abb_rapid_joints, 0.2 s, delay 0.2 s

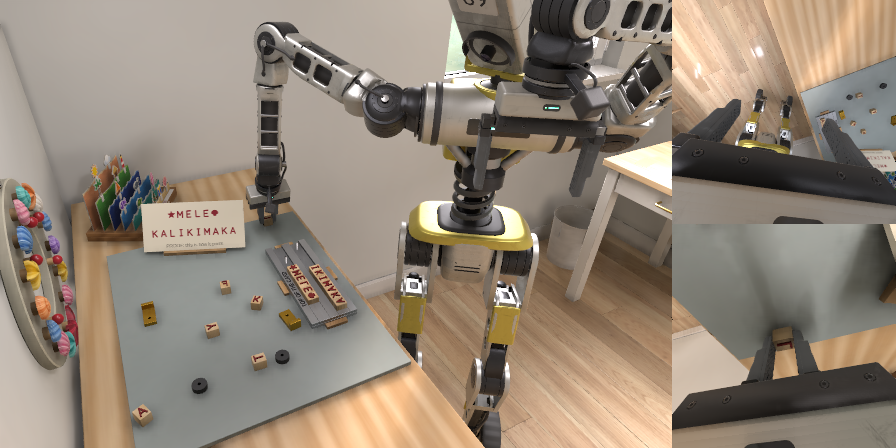R joints 44 124 -130 114 -128 24 -16, -88 -544 37, -27 -16 -95, 53 -85 0, 25. L joints 136 0 -113 59 -40 98 -127, 442 -14 475, 0 0 -100, 0 -100 0, 110. Torso joints 485. Base. Camera 1026 -171 766, -83 -13 -54, -16 99 0
T_ROB_R: MoveAbsJ [43.9,123.9,-130.0,114.4,-127.9,24.4,-16.2], vmax, fine, tool0;
T_ROB_R: g_MoveTo 25.0;
T_ROB_L: MoveAbsJ [136.4,0.1,-113.2,59.3,-39.9,97.8,-127.1], vmax, fine, tool0;
T_ROB_L: g_MoveTo 110.0;
Set_torso [485.1];
Set_base [0.0,0.0,0.0];

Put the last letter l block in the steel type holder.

T_ROB_R: MoveAbsJ [36.4,128.1,-123.3,118.1,-120.6,23.0,-20.1], vmax, fine, tool0;
T_ROB_R: g_MoveTo 1.0;
